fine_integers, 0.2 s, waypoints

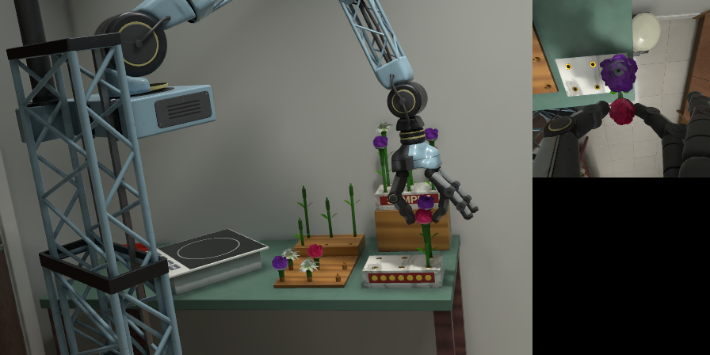R 575 -343 181, -3 -8 -100, 39 -92 6, 37, tips 0 -32 176, 30 111 167, 0 28 178, -30 110 168. Camera -715 -1321 666, 63 75 -21, 74 -66 -13
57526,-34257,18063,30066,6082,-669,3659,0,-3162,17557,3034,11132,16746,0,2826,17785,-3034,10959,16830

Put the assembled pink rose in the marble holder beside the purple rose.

57633,-34300,16847,30061,6082,-649,2125,0,-2941,17493,3034,11036,16781,0,2477,17689,-3034,10994,16808
